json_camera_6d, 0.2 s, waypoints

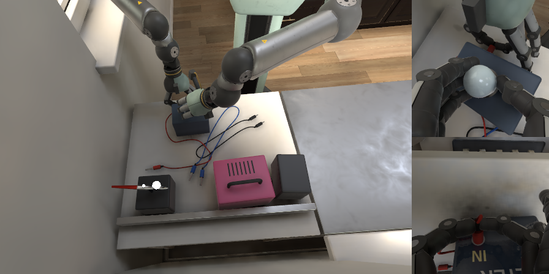R -92 -122 843, 13 68 72, 98 -19 0, 0, tips 0 -14 127, 23 78 145, 0 4 131, -23 79 145. L -60 -102 726, -46 4 89, 82 -35 44, 30, tips 0 27 144, 23 -10 146, 0 -20 146, -23 -14 146. Base. Camera 1470, -6 -47 -88
{"right": {"position": [-0.092, -0.122, 0.843], "rotation": [-0.138, -0.707, 0.694, 0.981, -0.192, 0.000], "gripper": 0.000, "thumb": [0.000, -0.014, 0.127], "index": [0.023, 0.078, 0.145], "middle": [0.000, 0.004, 0.131], "ring": [-0.023, 0.079, 0.145]}, "left": {"position": [-0.060, -0.102, 0.726], "rotation": [-0.330, -0.935, -0.130, 0.824, -0.353, 0.444], "gripper": 0.030, "thumb": [0.000, 0.027, 0.144], "index": [0.023, -0.010, 0.146], "middle": [0.000, -0.020, 0.146], "ring": [-0.023, -0.014, 0.146]}, "base": [0.000, 0.000, 0.000]}

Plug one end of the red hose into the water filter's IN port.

{"right": {"position": [-0.091, -0.124, 0.842], "rotation": [-0.145, -0.706, 0.693, 0.980, -0.199, 0.003], "gripper": 0.000, "thumb": [0.000, 0.001, 0.118], "index": [0.023, 0.078, 0.145], "middle": [0.000, -0.021, 0.108], "ring": [-0.023, 0.078, 0.145]}, "left": {"position": [-0.059, -0.097, 0.737], "rotation": [-0.325, -0.937, -0.130, 0.828, -0.348, 0.440], "gripper": 0.015, "thumb": [0.000, 0.001, 0.133], "index": [0.023, 0.004, 0.139], "middle": [0.000, -0.002, 0.140], "ring": [-0.023, 0.004, 0.140]}, "base": [0.000, 0.000, 0.000]}
